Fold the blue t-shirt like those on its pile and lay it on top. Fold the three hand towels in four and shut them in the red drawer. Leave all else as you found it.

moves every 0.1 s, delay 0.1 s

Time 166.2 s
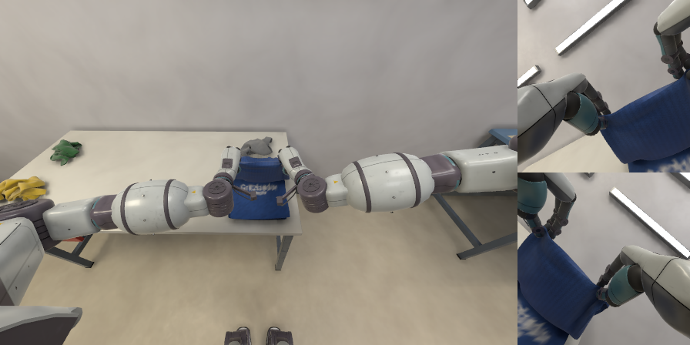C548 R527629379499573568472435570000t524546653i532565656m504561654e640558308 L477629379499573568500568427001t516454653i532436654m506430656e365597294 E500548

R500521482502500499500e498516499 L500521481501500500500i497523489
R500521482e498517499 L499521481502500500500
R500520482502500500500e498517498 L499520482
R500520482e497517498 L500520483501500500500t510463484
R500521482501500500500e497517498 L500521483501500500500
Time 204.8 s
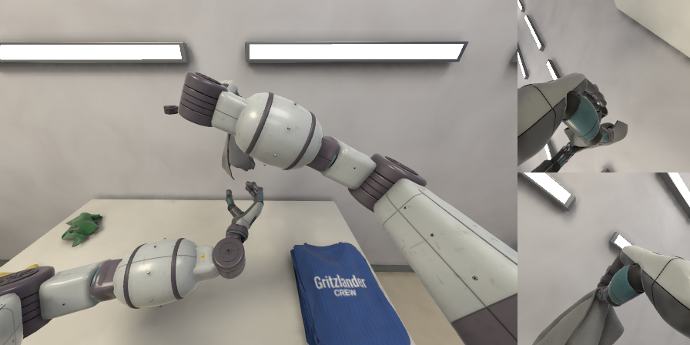C530 R478532405513571569513429570000t521546654i529564655m503560654e574558337 L482598386456474586411500454054t521479653i530405654m506404654e375605295 E500530

L491493518t500496500i500504500m500504500
L491493518t500501500i499500500m499500500
L491494518t500492499i500505499m500502499e496490503
L491493518t499500500i500501500m500501500e496489503
L492493518t500497500i500502500e497490503
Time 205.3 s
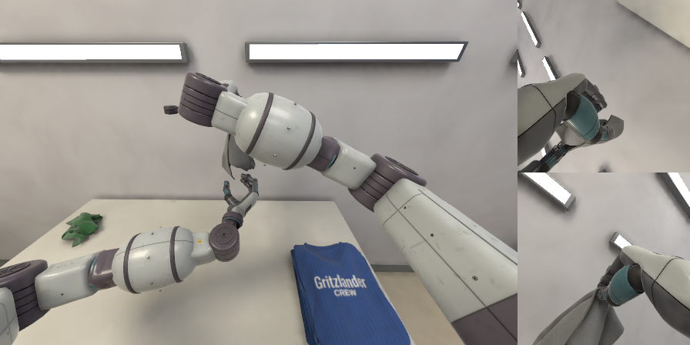C530 R478532405513571569513429570000t521546654i529564655m503560655e574558337 L477594396455474586411500454044t522474653i530410654m506408654e373601296 E500530

L492494518t501490499i500506500m500504500
R500500500 L494495514t500501500i500499500m500501500
L495496510
L497497505t499506501
hold
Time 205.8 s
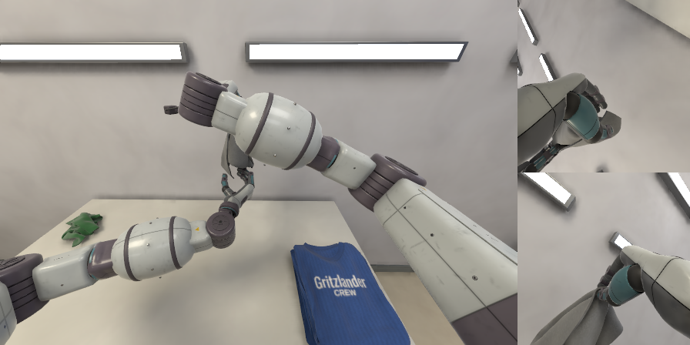C530 R478532405513571569513429570000t521546654i529564655m503560655e574558337 L474592404455474586411500454043t521473653i530410654m506410654e372597297 E500530

hold
hold
hold
hold
hold
hold
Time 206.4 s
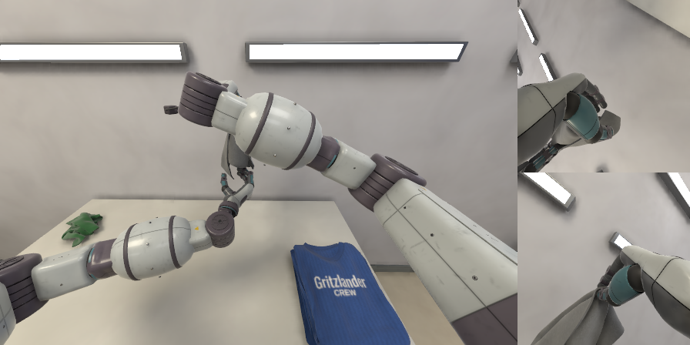C530 R478532405513571569513429570000t521546654i529564655m503560654e574558337 L474591404456474586411500454044t521475653i530409654m506410654e372597297 E500530

hold
hold
hold
hold
hold
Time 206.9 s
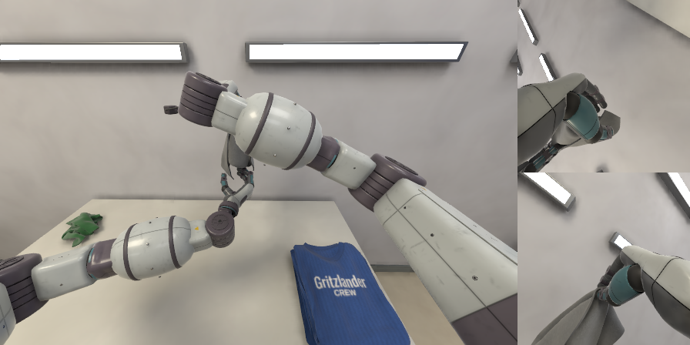C530 R478532405513571569513429570000t521546654i529564655m503560654e574558337 L474591404456474586411500454044t521475653i530409654m506410654e372597297 E500530

hold
hold
hold
hold
hold
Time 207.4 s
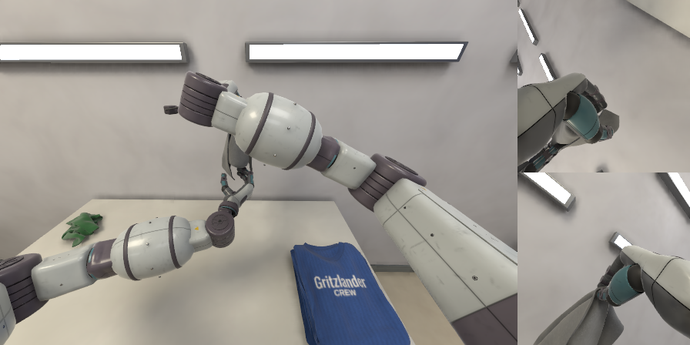C530 R478532405513571569513429570000t521546654i529564655m503560654e574558337 L474591404456474586411500454044t521475653i530409654m506410654e372597297 E500530

hold
hold
hold
hold
hold
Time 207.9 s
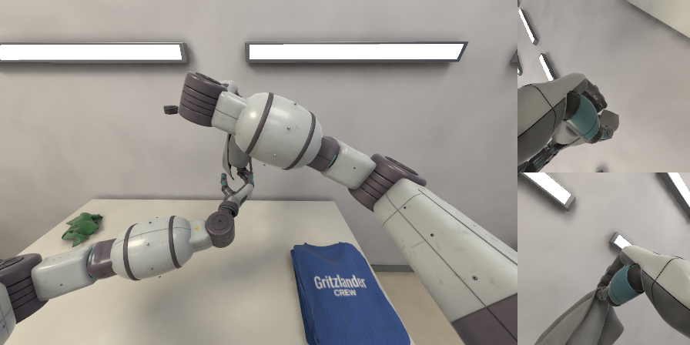C530 R478532405513571569513429570000t521546654i529564655m503560654e574558337 L474591404456474586411500454044t521475653i530409654m506410654e372597297 E500530

hold
hold
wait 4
Lt500498500
Lt500494500i500503501m500503501
L499499500t500493500i500504501m500504501
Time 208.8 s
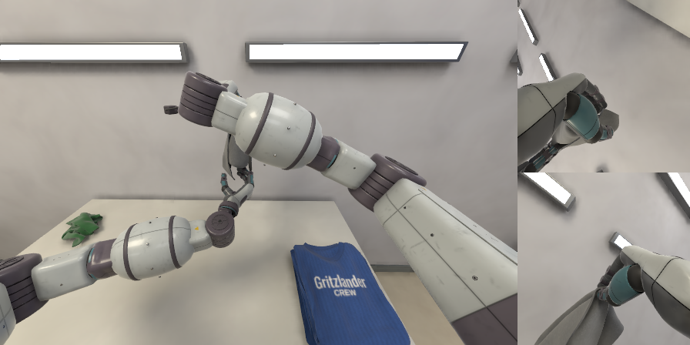C530 R478532405513571569513429570000t521546654i529564655m503560654e574558337 L474591404456474586411500454044t521474653i530409654m506410654e372597297 E500530

L498498500t500494500i500505500m500505500
L498498501t500495500i500507500m500506500
L498499500t500496500i500507500m500506500
L499500500t500496500i500506500m500505500
L500500500t500495500i500507500m500506500
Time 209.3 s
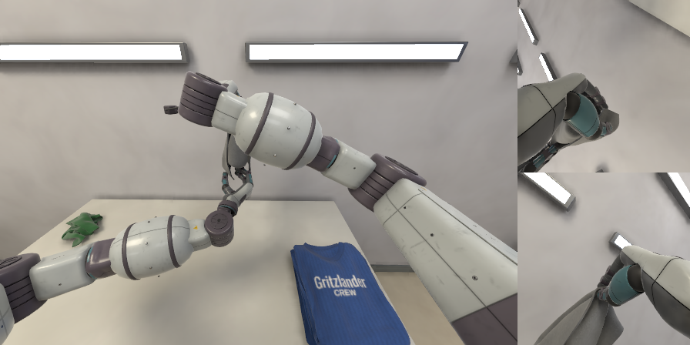C530 R478532405513571569513429570000t521546654i529564655m503560654e574558337 L473591404456474586411500454027t521465653i530418655m506418655e371597297 E500530

Lt500495500i500507500m500506500
Lt500495500i500507500m500506500
Lt500495500i500507500m500506500
Lt500495500i500507500m500506500
Lt500495500i500507500m500506500
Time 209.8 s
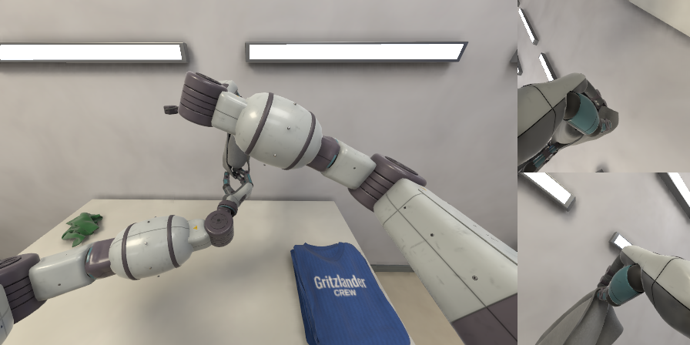C530 R478532405513571569513429570000t521546654i529564655m503560654e574558337 L473591404456474586411500454011t522458654i530428655m506427655e371597297 E500530

Lt500495499i500508499m500506499
Lt500495500i500508499m500506500
Lt500494500m500506500
Lt500498499i500504499m500505500
Lt500488496i499509497m500503498
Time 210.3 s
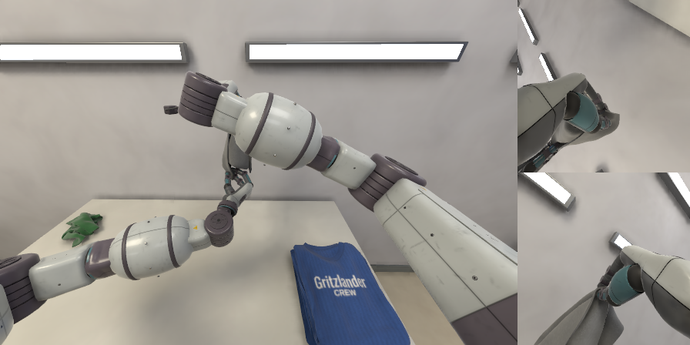C530 R478532405513571569513429570000t521546654i529564655m503560654e574558337 L473591404456474586411500454000t522455655i530435656m506436655e371597297 E500530

Lt502474491i499518493m501507496
Lt504461484i498525488m501510494
Lt505459482i498527487m501511494
Lt504460482
hold
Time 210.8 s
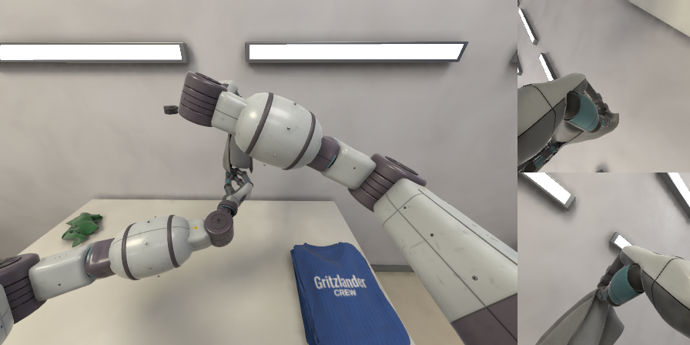C530 R478532405513571569513429570000t521546654i529564655m503560654e574558337 L473591404456474586411500454000t522453654i531436655m506439654e371597297 E500530

hold
hold
hold
hold
hold
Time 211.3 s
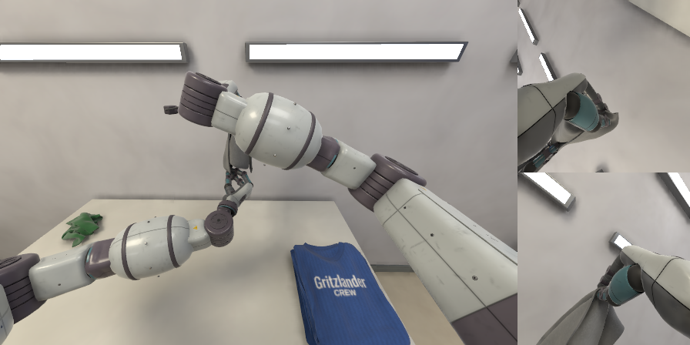C530 R478532405513571569513429570000t521546654i529564655m503560654e574558337 L473591404456474586411500454000t522453654i530436655m507439654e371597297 E500530

hold
hold
hold
hold
hold
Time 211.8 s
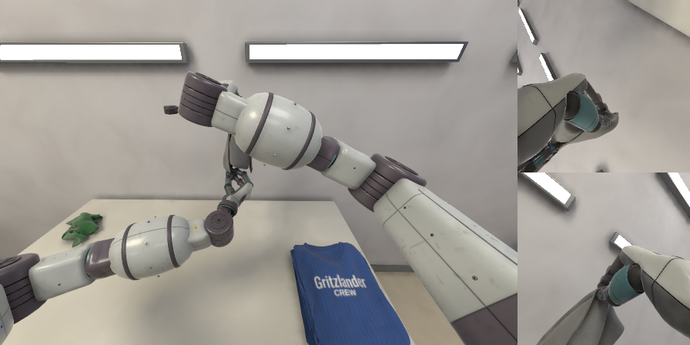C530 R478532405513571569513429570000t521546654i529564655m503560654e574558337 L473591404456474586411500454000t522453654i530436655m507439654e371597297 E500530

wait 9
R503501499 L496499499498501497500
R506502499500498500500 L491497499496501494500
R509503498500497500500 L486495498494502491500
R512505498500496500500e520505495 L483493497493503489500
R512506497500495500500e522506494 L481491498492503487500
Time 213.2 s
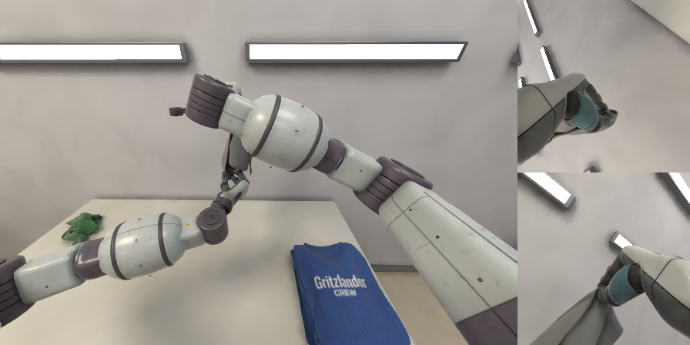C530 R481533404511571570510429570000t521546654i529564655m503560654e577559336 L468590403455485588410506456000t522453654i530436655m507439654e368595295 E500530

R512506497500495500500e521507494 L482490498491503487500
R511508498500496500500e519508495 L482490498491503487500
R509508498500496501500 L482489498492503487500
R508507498500495501500 L482489499492503486500
R507507497500495500500 L484487498491503486500e484481487
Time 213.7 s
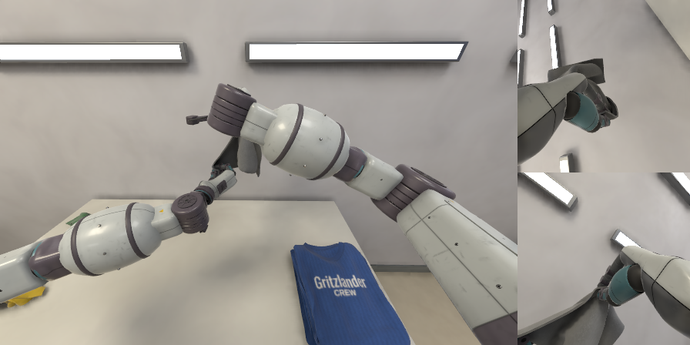C530 R486537403504571571505429571000t521546654i529564655m503560654e588563333 L459585402460509591412522459000t521453654i530436655m507439654e358588287 E500530

R506508497500495500500 L484487498491503487500e484480487
R505508497500495500500 L484486498492503487500e485481487
R505511498499496500500 L484487498491503487500e485483486
R504509498500496500500 L484482499491503487500e486481486
R505510498500495500500 L484480499491503487500e486480486
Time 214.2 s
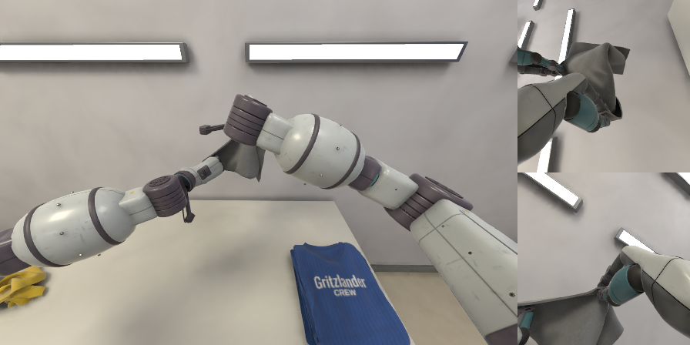C530 R489542401498571570498430571000t521546654i529564655m503560654e596568330 L451579401470533589417537459000t521452654i530436655m507439654e349579280 E500530

R505513498500495500500 L484480499491503487500e487480486
R505513498500496500500 L485478499492503486500m500511494e487480486
R504511498500496500500 L485477499492503486500e489480487
R503513498500495500500 L485479500491502487500
R504511498500495500500 L485477501491502487500
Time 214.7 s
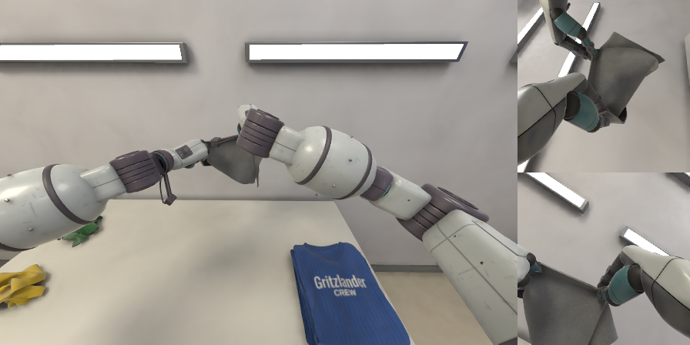C530 R490548400492571570492429570000t522547654i529564655m503559654e602572326 L444568400486552584425549457000t521452654i530436655m505438654e343568273 E500530

R505510499500496500500 L487478500491502486500
R505510499500496500500 L488479500491502485500
R506511499500496499500 L488480501491502485500
R506511499500496499500i499474487 L487479502492502486500
R506511499500497499500e513502492 L487479502492501486500
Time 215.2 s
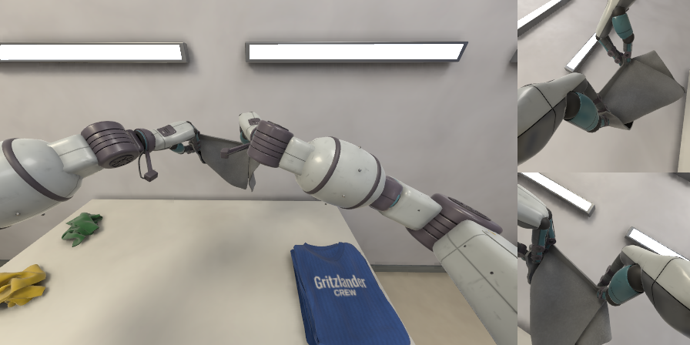C530 R490553399485570569486429569000t522547653i529565656m504559654e608577322 L442558398506567574435559452000t520452654i530436655m505436655e340560269 E500530

R506511499499497499500 L488479501491501485500
R506511499499496499500 L489479501491501485500
R506512499500496499500 L488480501491500486500
R507511500500496499500 L487479502492500486500
R508511500499497499500m503491495 L487478502493500487500
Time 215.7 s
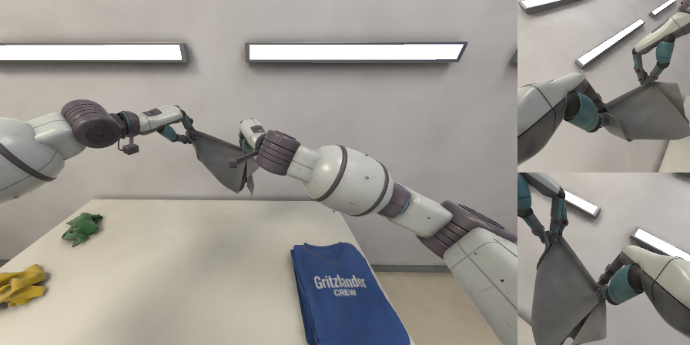C530 R489558397478570568480429567000t525550653i532568656m504557653e613579319 L441549397527574561447564445000t520451654i530436655m505435656e339555268 E500530

R508511500499498499500t501533484 L487481502494499489500
R508510501499499498500 L488484502496499492500
R508508502499500498500 L488488502499498495500
hold
R509506502m500491494
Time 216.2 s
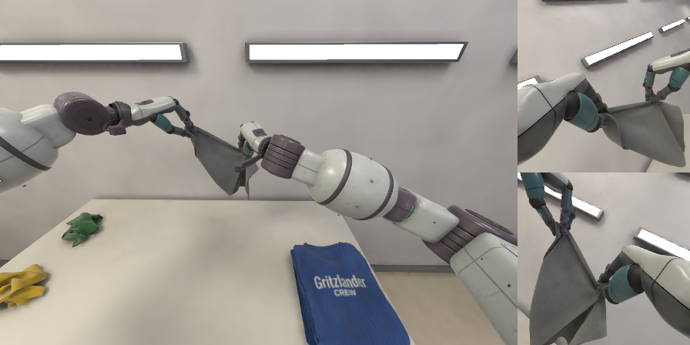C530 R489560397474570567477428566000t527553652i533571657m507558654e615581317 L441544397541575552455566440000t520451653i530436655m505435656e339554268 E500530

hold
hold
Rm502493496
hold
hold
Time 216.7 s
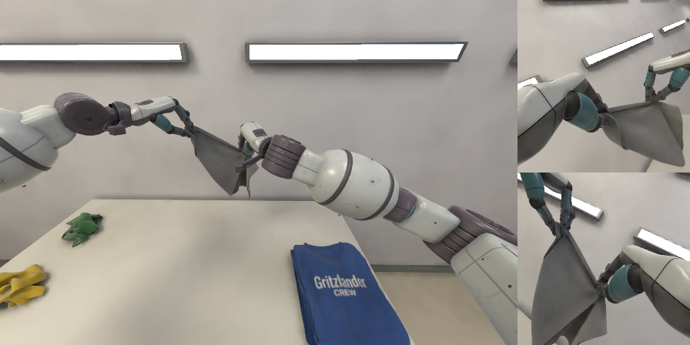C530 R489560397474570567477428566000t527555652i533573657m505556652e616581316 L441543397541575552455566440000t520451653i530436655m505435656e339554268 E500530

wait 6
Ri495466486
Rt498520490i496473489m502500498
Rt496494499i497499498m500517502
Rt494469503i498515498m500538505
Rt493465503i497519497m500537502
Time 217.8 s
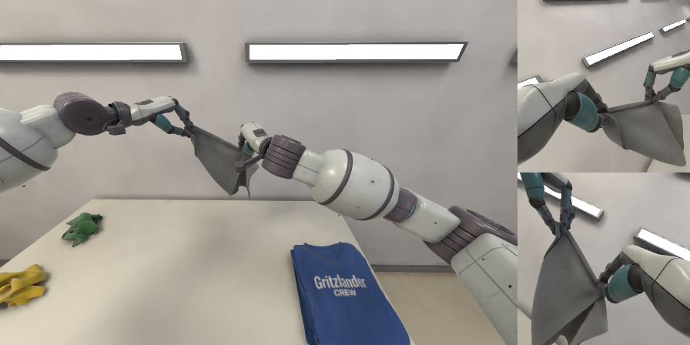C530 R489561397475570567477429566000t528557650i532578658m506561653e616581316 L441543397541575552455566440000t520451653i530436655m505436656e339554268 E500530

R502501500500500499500t496469502i499520498m501523500
Rt499486499
Ri500503499
Rt500499500
hold
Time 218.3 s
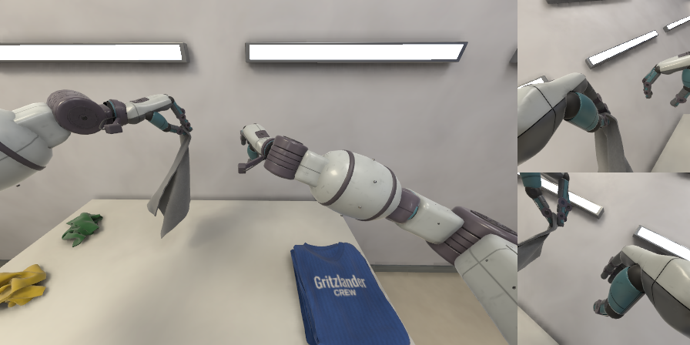C530 R491562397476571567477429567056t521520653i530596654m506596655e617581316 L438542397539574554457567440000t520451653i530436655m504438655e338553267 E500530

hold
hold
hold
hold
hold
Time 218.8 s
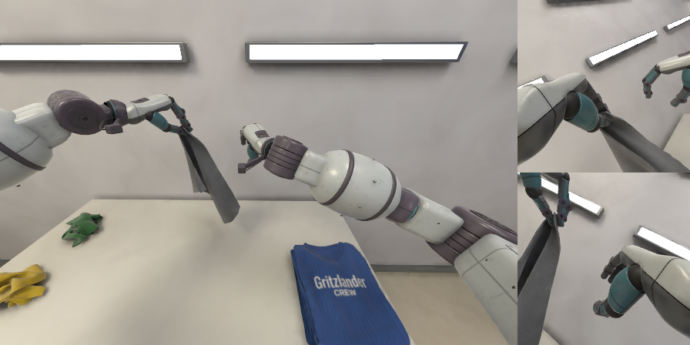C530 R491562397476571567477429567056t521519653i530596654m506596655e617581316 L438542397539574554457567440000t520451653i530436655m504438655e338553267 E500530

hold
hold
R508500495499499500500 L500498500500499500500
R517499489498497499500 L500495499500498500500
R527499482497494499500e534487479 L502492499500497500500
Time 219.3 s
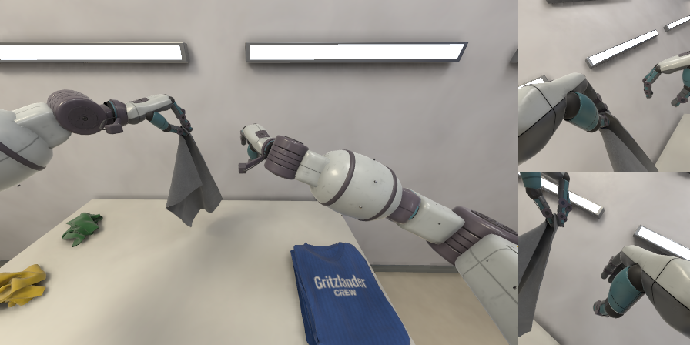C530 R493562396476571566476430567056t521519653i530596654m506596655e618580315 L438542397539574555457567439000t520451653i530436655m504438655e338553267 E500530

R533498478496493499500e541483473 L502491499500496500500
R533498478496493498500e540484471 L502491498500495500500
R528500479496492498500e535485471 L501490499500495500500
R523504481496493499500e531489472 L500490500500496500500
R520508482498493500500e528494471 L499492500500497500500e501494502
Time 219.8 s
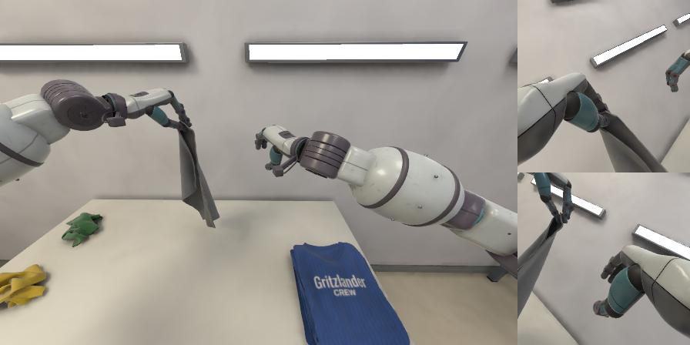C530 R507562386471575559466434567056t521519653i530597654m506596655e637573301 L438537397535574557462567436000t520451653i530436655m504438655e338552268 E500530

R518517483499493500500e526500469 L499492500500497501500
R518524483499494500500e524503468 L500491500500497501500
R517531484499494500500e522506468 L501492499500498500500
R515538485500493501500e520508468 L501493500500498500500
R512543487500493501500 L500492500500497500500
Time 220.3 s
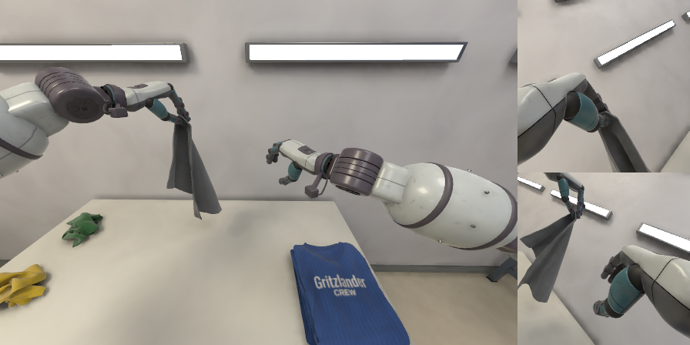C530 R517572376465577554458436564056t521519653i530597654m506596655e651574285 L438533397532574559465567434000t520451653i530436655m504438655e339550269 E500530

R509545488499494500500 L500493500500497500500
R505539490499495500500 L500493500
R502530493500496500500 L500496500500499500500
R501517497 L500498500500499500500
R500506499
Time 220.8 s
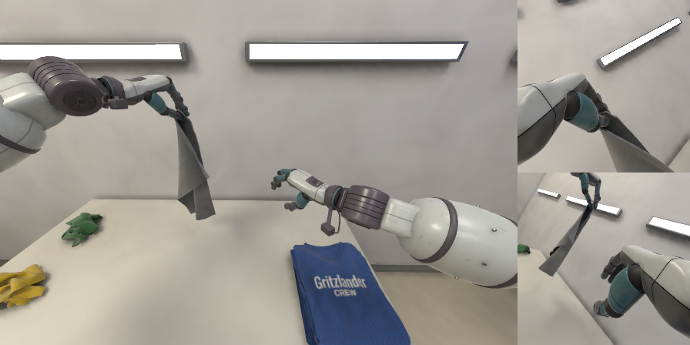C530 R521592369459576550452436559056t521519653i530597654m506596655e657579272 L438529397529574560468567433000t520451653i530436655m504438655e339549270 E500530

hold
hold
hold
hold
hold
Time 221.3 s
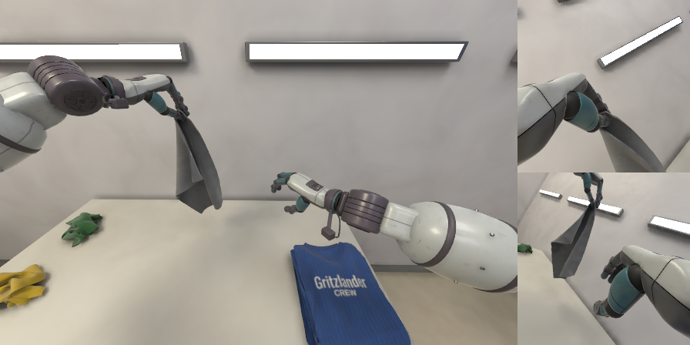C530 R521594369459577550451436559056t521519653i530597654m506596655e657580272 L438529397529574560468567433000t520451653i530436655m504438655e340549270 E500530

hold
hold
hold
hold
hold
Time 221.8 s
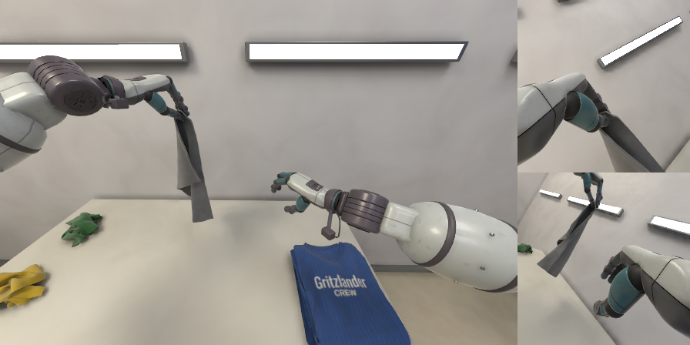C530 R521594369459577550451436559056t521519653i530597654m506596655e657580272 L438529397529574560468567433000t520451653i530436655m504438655e340549270 E500530

hold
hold
hold
hold
hold
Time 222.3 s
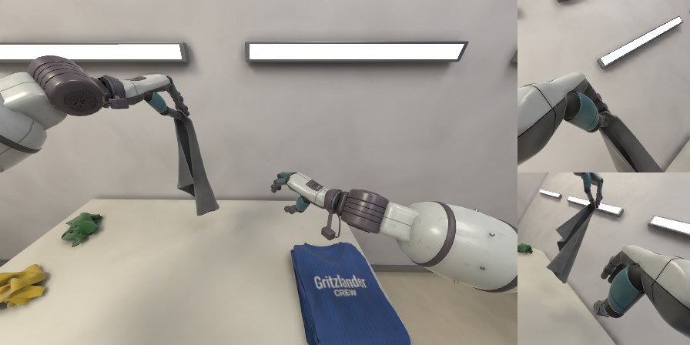C530 R521594369459577550451436559056t521519653i530597654m506596655e657580272 L438529397529574560468567433000t520451653i530436655m504438655e340549270 E500530

hold
hold
R497502502498500503500
R494505504495500506500
R491508506493500510500
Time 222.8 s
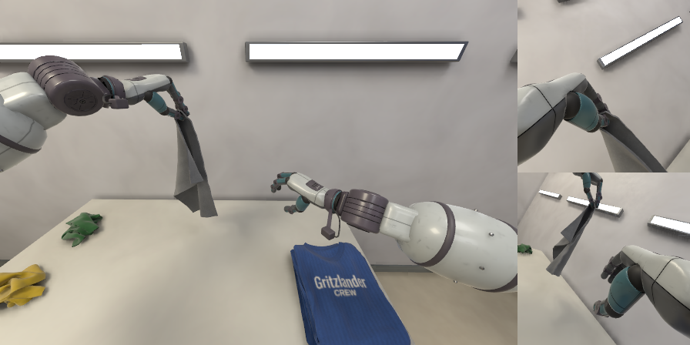C530 R521594369458576549453436560056t521519653i530597654m506596655e656581272 L438529397529574560468567433000t520451653i530436655m504438655e340549270 E500530

R489509508492500512500
R488510508491500513500
R487510508490501514500e490518505
R487511508490501514500
R487510508491500514500
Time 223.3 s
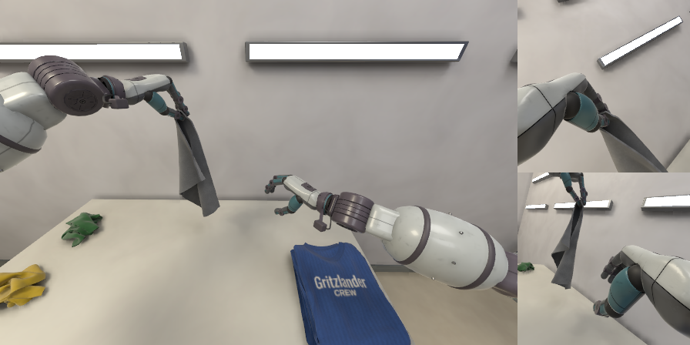C530 R514599373442572537467437571056t521519653i530597654m506596655e652589275 L438529397529574560468567433000t520451653i530436655m504438655e340549270 E500530

R487511508491500513500
R487511508491501513500
R487511508491501514500
R487512507491501514500
R487511507491501514500
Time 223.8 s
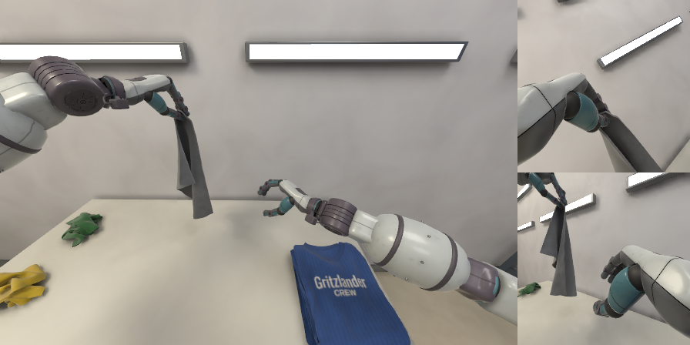C530 R506604377425561525482445581056t521519653i530597654m506596655e645601277 L438529397529574560468567433000t520451653i530436655m504438655e340549270 E500530

R486512507491501514500
R486512508491500514500
R486512508490500513500
R487512508490501513500
R486512507491501514500
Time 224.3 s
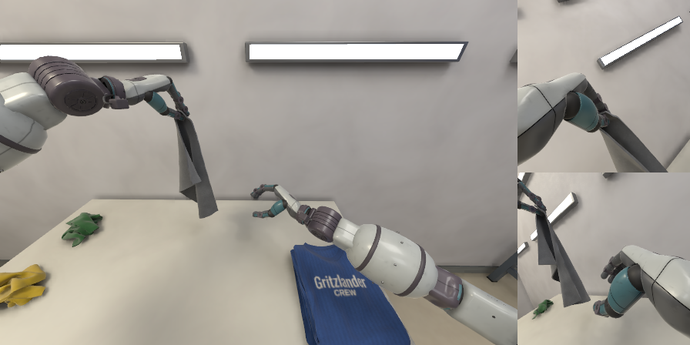C530 R498610380411543515495458590056t521519653i530597654m506596655e636613277 L438529397529574560468567433000t520451653i530436655m504438655e340549270 E500530

R486512506491501514500
R486512507491501514500
R486512507490501514500
R485512506490501513500
R485512507491501513500
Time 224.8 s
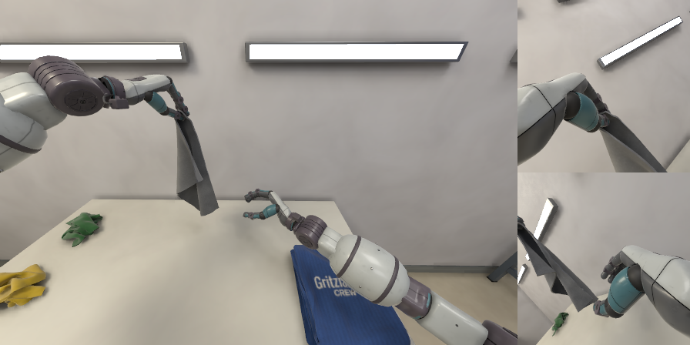C530 R490615384403521510505475597056t521519653i530597654m506596655e624626276 L438529397529574560468567433000t520451653i530436655m504438655e340549270 E500530

R486513507491501514500
R486512506491500514500
R486512506491500513500
R488510505492501510500
R491507504494501507500
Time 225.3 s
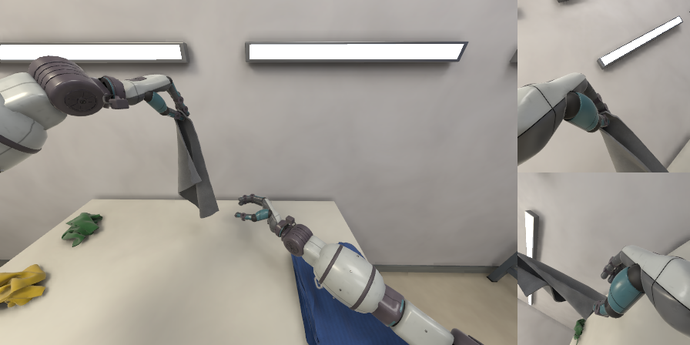C530 R482621388400498509509494599056t521519653i530597654m506596655e613636276 L438529397529574560468567433000t520451653i530436655m504438655e340549270 E500530

R495502502497501504500
hold
hold
R501500500
hold
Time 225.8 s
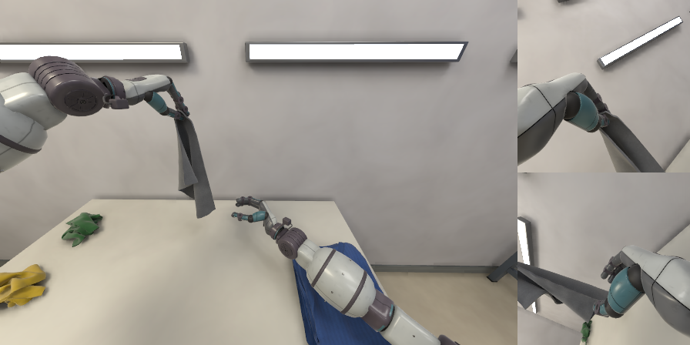C530 R480622389401492510510500599056t521519653i530597654m506596655e608640275 L438529397529574560468567433000t520451653i530436655m504438655e340549270 E500530

R500500500
hold
hold
hold
hold
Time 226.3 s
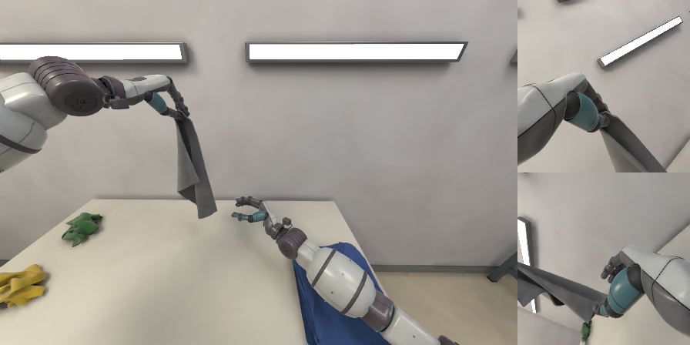C530 R480622389401492510510500599056t521519653i530597654m506596655e608640275 L438529397529574560468567433000t520451653i530436655m504438655e340549270 E500530

hold
hold
hold
hold
hold
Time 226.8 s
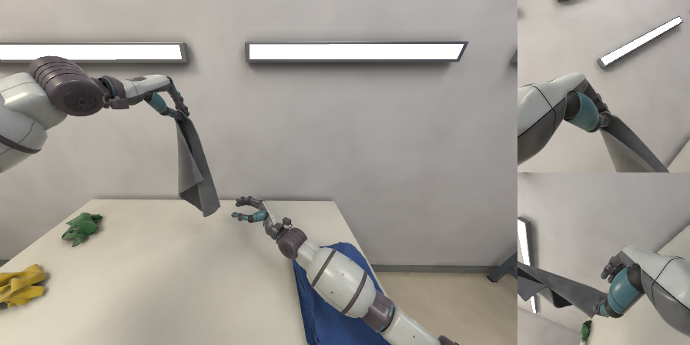C530 R480622389401492510510500599056t521519653i530597654m506596655e608640275 L438529397529574560468567433000t520451653i530436655m504438655e340549270 E500530

hold
hold
hold
hold
hold
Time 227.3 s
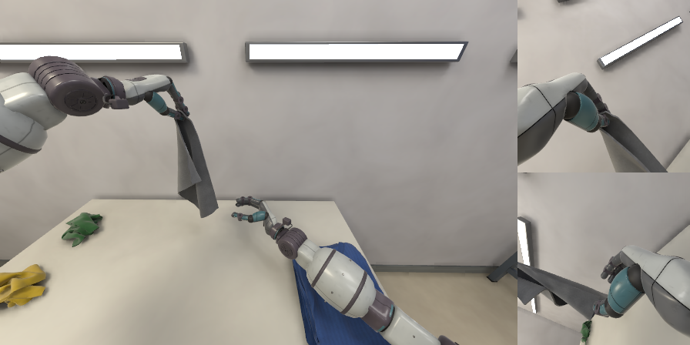C530 R480622389401492510510500599056t521519653i530597654m506596655e608640275 L438529397529574560468567433000t520451653i530436655m504438655e340549270 E500530

hold
hold
hold
hold
hold
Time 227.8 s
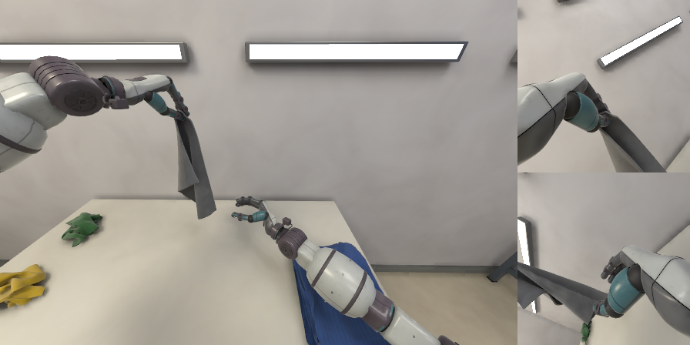C530 R480622389401492510510500599056t521519653i530597654m506596655e608640275 L438529397529574560468567433000t520451653i530436655m504438655e340549270 E500530

hold
hold
hold
hold
hold
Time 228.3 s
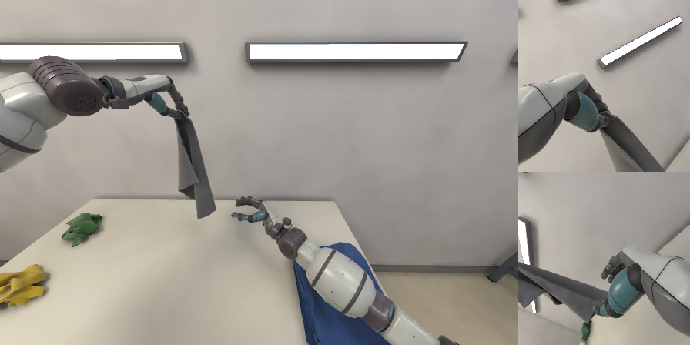C530 R480622389401492510510500599056t521519653i530597654m506596655e608640275 L438529397529574560468567433000t520451653i530436655m504438655e340549270 E500530

hold
hold
hold
hold
hold
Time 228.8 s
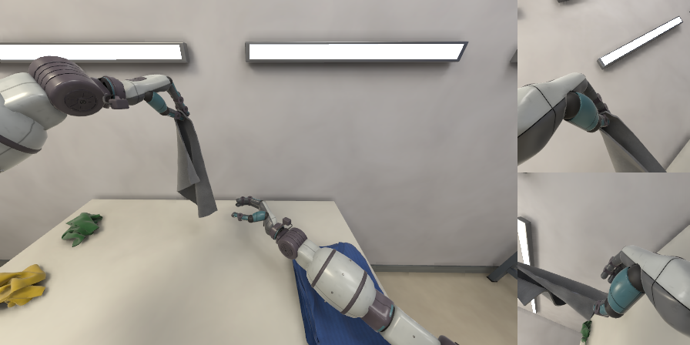C530 R480622389401492510510500599056t521519653i530597654m506596655e608640275 L438529397529574560468567433000t520451653i530436655m504438655e340549270 E500530

hold
hold
hold
hold
hold
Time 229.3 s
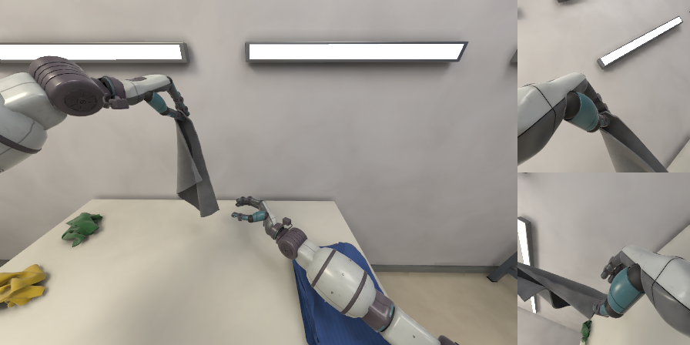C530 R480622389401492510510500599056t521519653i530597654m506596655e608640275 L438529397529574560468567433000t520451653i530436655m504438655e340549270 E500530

hold
hold
hold
hold
hold
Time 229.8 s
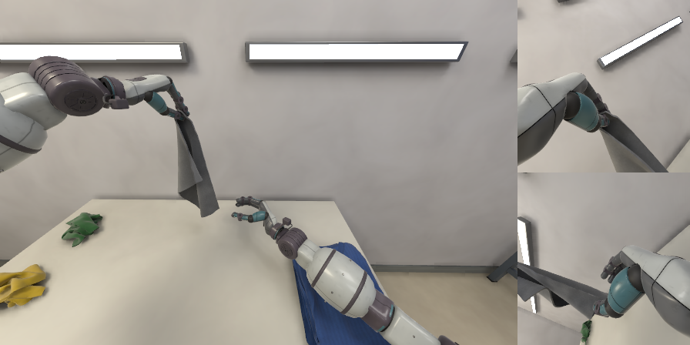C530 R480622389401492510510500599056t521519653i530597654m506596655e608640275 L438529397529574560468567433000t520451653i530436655m504438655e340549270 E500530

hold
hold
hold
hold
hold
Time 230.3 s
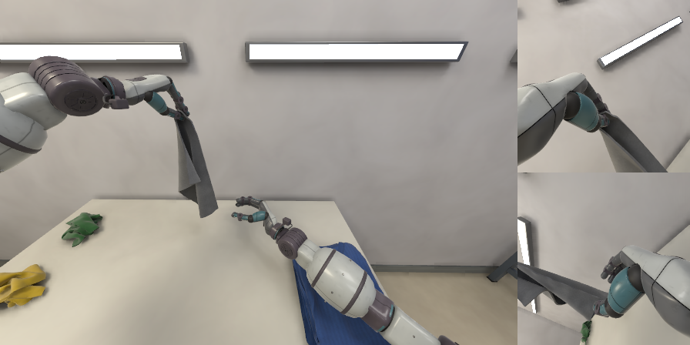C530 R480622389401492510510500599056t521519653i530597654m506596655e608640275 L438529397529574560468567433000t520451653i530436655m504438655e340549270 E500530

hold
hold
hold
hold
hold
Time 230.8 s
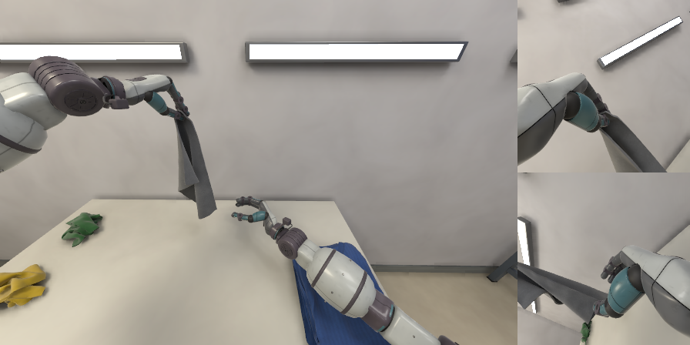C530 R480622389401492510510500599056t521519653i530597654m506596655e608640275 L438529397529574560468567433000t520451653i530436655m504438655e340549270 E500530

hold
hold
hold
hold
hold
